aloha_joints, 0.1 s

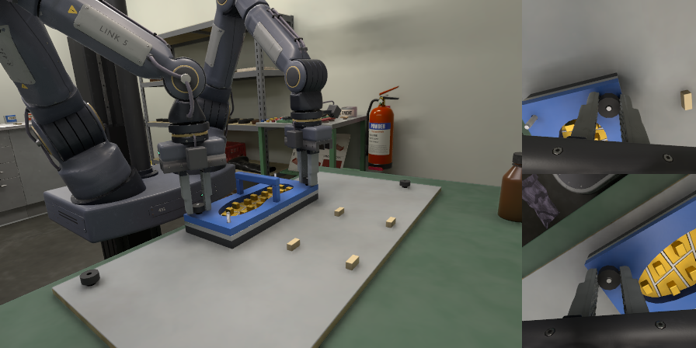R joints 12 31 37 119 -47 55 -97, 375 -124 66, 0 0 -100, 45 90 0, 23. L joints -34 39 -28 101 -4 48 84, 460 127 64, 0 0 -100, 94 -34 -1, 22. Torso joints 431. Base. Camera 831 -477 266, -62 74 -25, 77 63 -6
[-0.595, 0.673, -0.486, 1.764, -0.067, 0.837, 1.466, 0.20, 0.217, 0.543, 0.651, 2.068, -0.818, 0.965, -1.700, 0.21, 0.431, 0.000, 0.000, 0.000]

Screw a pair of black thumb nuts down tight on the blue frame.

[-0.496, 0.640, -0.347, 1.777, -0.187, 0.830, 1.023, 0.00, 0.146, 0.520, 0.559, 2.069, -0.770, 0.929, -1.200, 0.00, 0.431, 0.000, 0.000, 0.000]
